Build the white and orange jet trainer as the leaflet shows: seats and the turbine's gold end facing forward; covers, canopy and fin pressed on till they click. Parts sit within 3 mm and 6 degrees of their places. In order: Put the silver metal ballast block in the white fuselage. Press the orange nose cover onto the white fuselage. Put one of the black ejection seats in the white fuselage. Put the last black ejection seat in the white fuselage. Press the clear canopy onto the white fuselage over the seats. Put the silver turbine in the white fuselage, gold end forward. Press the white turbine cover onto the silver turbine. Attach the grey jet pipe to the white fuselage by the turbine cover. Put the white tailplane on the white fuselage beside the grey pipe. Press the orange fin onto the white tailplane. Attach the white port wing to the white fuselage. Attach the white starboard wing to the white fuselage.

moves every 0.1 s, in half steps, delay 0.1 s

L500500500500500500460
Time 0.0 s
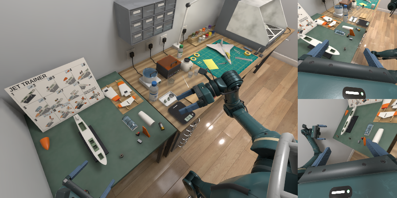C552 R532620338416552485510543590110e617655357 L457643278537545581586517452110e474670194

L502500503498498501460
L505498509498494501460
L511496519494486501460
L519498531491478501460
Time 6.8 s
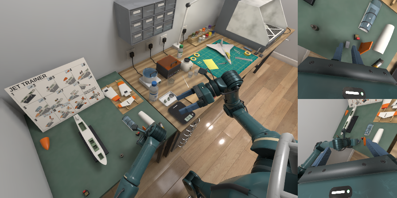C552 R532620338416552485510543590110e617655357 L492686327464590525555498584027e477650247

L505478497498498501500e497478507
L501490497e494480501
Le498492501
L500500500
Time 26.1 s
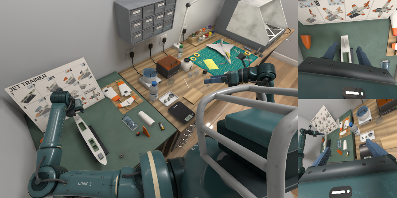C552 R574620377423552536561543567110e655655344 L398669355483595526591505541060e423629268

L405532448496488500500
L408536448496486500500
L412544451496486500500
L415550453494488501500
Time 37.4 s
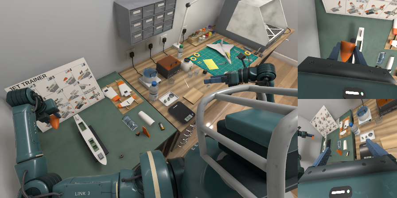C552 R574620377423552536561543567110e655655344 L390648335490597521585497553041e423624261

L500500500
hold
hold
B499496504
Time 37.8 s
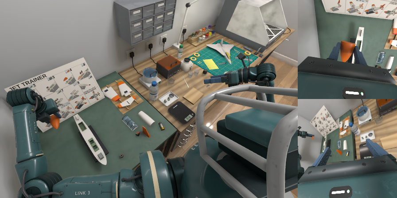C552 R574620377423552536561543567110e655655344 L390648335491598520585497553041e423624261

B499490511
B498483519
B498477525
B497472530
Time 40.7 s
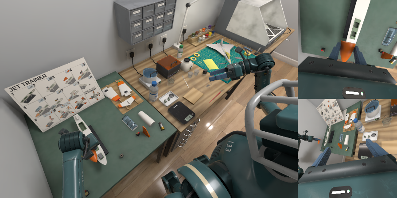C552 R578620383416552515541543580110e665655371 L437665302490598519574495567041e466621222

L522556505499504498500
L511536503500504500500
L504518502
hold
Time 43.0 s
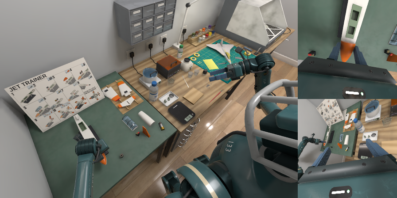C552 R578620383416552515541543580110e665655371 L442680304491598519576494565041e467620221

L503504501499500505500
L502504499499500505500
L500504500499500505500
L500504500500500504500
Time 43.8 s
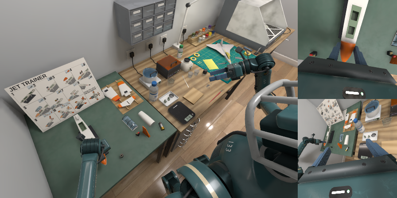C552 R579620383416552515541543580110e665655371 L442680304485597518576500565041e467620221

L498526501
hold
L498528501
hold
hold
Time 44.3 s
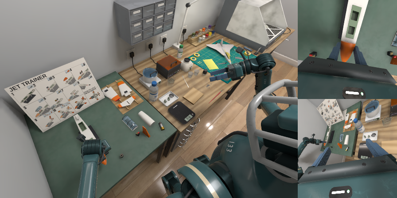C552 R579620382416552515541543581110e665655371 L442681304483597520576500565041e467620221

hold
L498510501
L500498500
L500494500
hold
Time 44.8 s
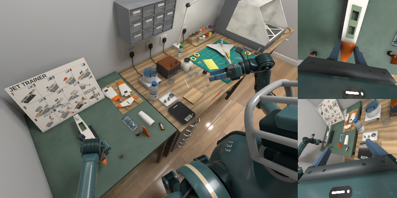C552 R578620383416553515541543580110e665655371 L442680304485597518576500565041e467620221

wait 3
L500498500
L500500500500500500518
hold
hold
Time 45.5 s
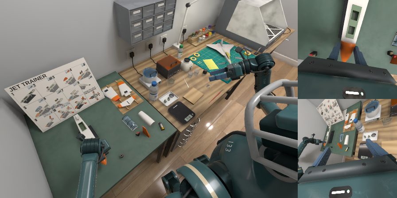C552 R578620383416553515541543580110e665655371 L442680304485597518576500565041e467620221

hold
L500500500
L502494499
L504484500501502502500
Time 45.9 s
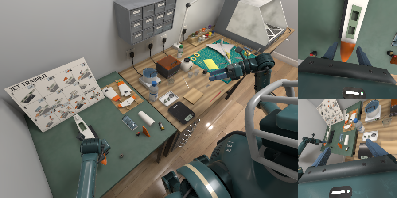C552 R578620383416552515541543580110e665655371 L442680304485597518576500565059e467620221

L510474505503508501500
L520468514504514502500
L531472524505522504500
L542480531508530505460
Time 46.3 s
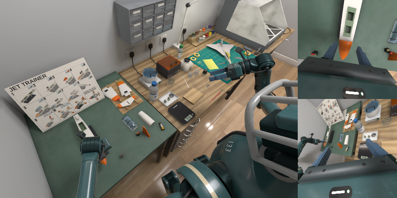C552 R578620383416552515541543580110e665655371 L444675306485597521580500561059e467620220

L548488536509534504500
L550494540509536504500
L551500542509538504500
L553502541511538503500
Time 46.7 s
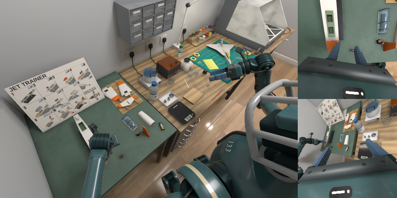C552 R578620383416552515541543580110e665655371 L454672313487595529592500540040e467620222

L554506540511538503500
L554508540510538501500
L554512540512536500500
L552516539512536500500
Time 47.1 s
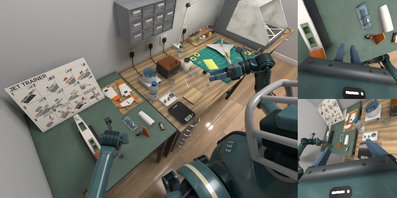C552 R578620383416552515541543580110e665655371 L465673321495592539599500513019e465622225

L552520536511538498500
L552522536511538498500
L549528534511538498500
L544532530511536498500
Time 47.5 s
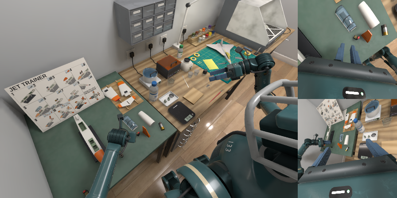C552 R578620383416553515541543580110e665655371 L476677329507588546599500485019e463626229

L538534524510534497500
L532534518507530496500
L522526513505520497500
L512518509503512498500
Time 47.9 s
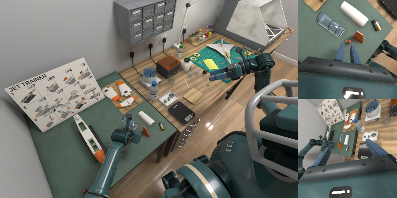C552 R578620383416552515541543580110e665655371 L485684335521585548592500461019e462630234

L505508504502506499500
hold
L500500500
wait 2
L503512505503502501500e499500505
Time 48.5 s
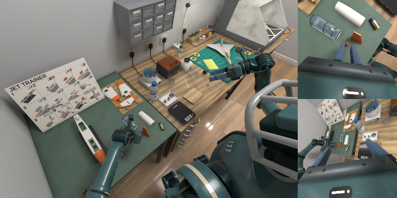C552 R578620383416552515541543580110e665655371 L486686336524584548590500456019e461632235

L506524510e497504511
L509532515
L509534515500502500500
L508526514
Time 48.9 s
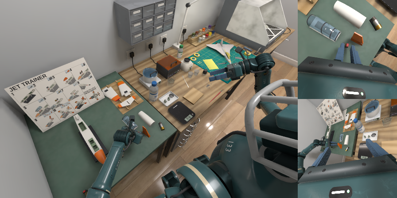C552 R578620383416552515541543580110e665655371 L488691338524584549589501455019e461633238

L505516509
L503508505
hold
hold
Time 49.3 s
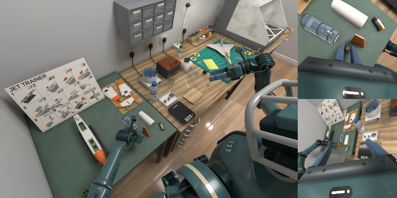C552 R578620383416552515541543580110e665655371 L489695340525583549589500454019e461635240

L499500498500500500481
hold
L500500500
hold
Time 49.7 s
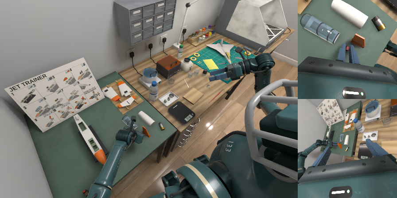C552 R578620383416552515541543580110e665655371 L489695340525583549589500454008e461635240

hold
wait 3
L500494500
L500486500500498500500
L496476500501494502500
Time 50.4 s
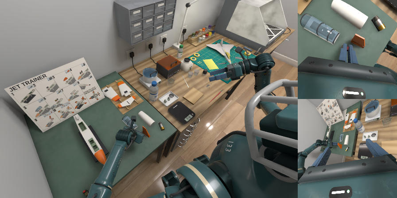C552 R578620383416552515541543580110e665655371 L489694340525583549589500454006e461635240

L493470500501488502500
L488468500500478500500
L483468499500470500500
L477472497498466501500
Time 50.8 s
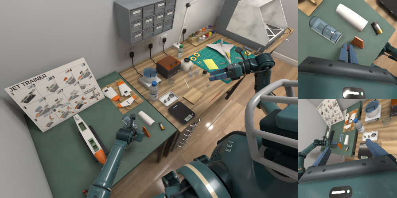C552 R578620383416552515541543580110e665655371 L487689340520583551593501463006e461633239

L475474497499464503500
L472476496499462503500
L471478494498460501500
L471480494498460501500
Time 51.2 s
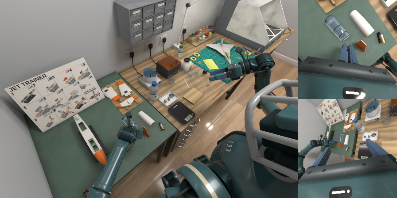C552 R578620383416552515541543580110e665655371 L482683339505584554599502488006e461631237

L469482495498462501500
L468482494498462501500
L467484492497462502500
L467486492497462502500
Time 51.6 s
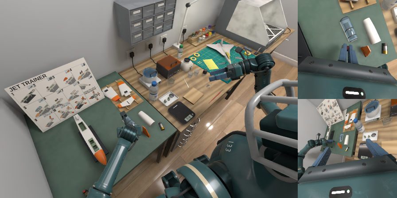C552 R578620383416552515541543580110e665655371 L476679338489585552599502517006e461631237

L465486493498462501500
L467486492498460501500
L466486490498460501500
L466488490498462501500
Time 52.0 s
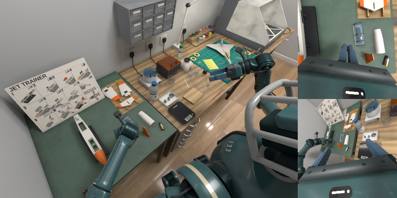C552 R578620383416552515541543580110e665655371 L468676336475585546590503544006e460631239

L466490490498462501500
L468490489497462499500
L466490490497462499500e496498521
L468490489498462501500
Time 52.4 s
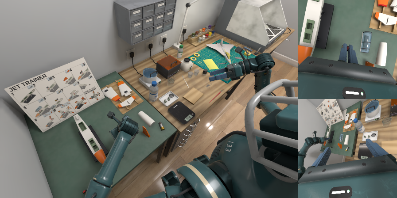C552 R578620383416552515541543580110e665655371 L461673334463586535574504567006e460633243

L467490487498462501500
L467492487497462499500
L468494489497462499500
L468494489498462501500
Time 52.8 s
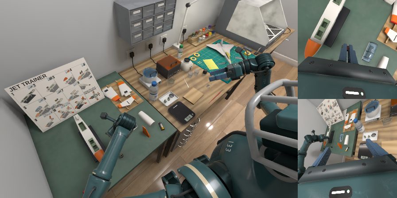C552 R578620383416552515541543580110e665655371 L454671331455587523552505585006e459633247

L468492489498462501500
L468494486497462499500
L469496488499462498500
L469496488499462498500
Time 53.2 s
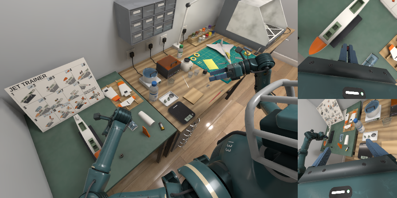C552 R578620383416552515541543580110e665655371 L447670329451587508526506596006e459634252

L469496488497462499500
L469496488497460499500
L469498488500460500500
L469498488500462500500
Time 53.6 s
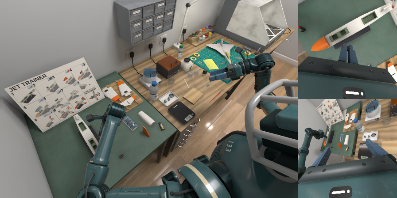C552 R578620383416552515541543580110e665655371 L441669326453588493498507600006e459635257

L469500488499462498500
L469502488499462498500e500494523
L472504489499462498500e499484522
L472504489500462500500e499478517
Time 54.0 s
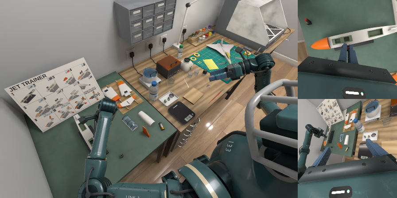C552 R578620383416552515541543580110e665655371 L434669324458588479470508595006e459635261

L473506491500464500500e500480519
L476508491499466498500e501484513
L480508491499470498500e501492518
L487508494500478500500e502500511
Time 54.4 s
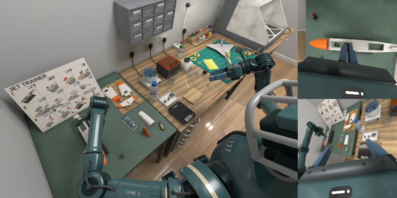C552 R578620383416552515541543581110e665655371 L428671322466588468445509583006e459631265

L493506497500488500500
L496504498500494500500
hold
L500500500
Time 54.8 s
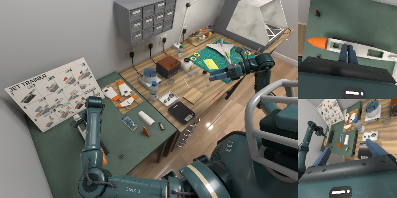C552 R578620383416552515541543580110e665655371 L426672321470589465436509576006e459631267

hold
hold
L498504501503500501500
L498506501
L497508499504500500500
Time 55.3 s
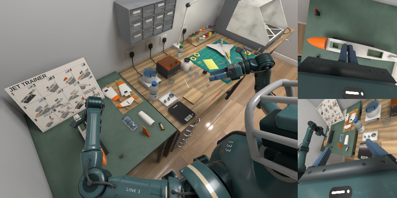C552 R578620383416552515541543580110e665655371 L426672321470589465436508576006e459631267

L500508500
L500508500503500501500
L501508502
L500508500
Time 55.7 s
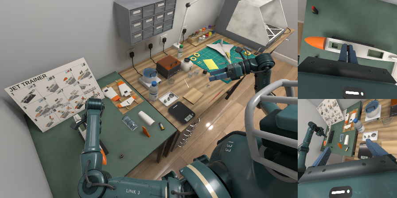C552 R578620383416552515541543580110e665655371 L426674321470590467436506576006e459632266

L500508500
L497506499
L496506500
L494506501
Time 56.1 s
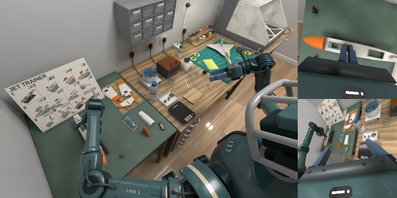C552 R579620383416552515541543580110e665655371 L426675321470590467436506576006e459632266

L493506500
L493506500
L493506500501500502500
L496506500501500509500
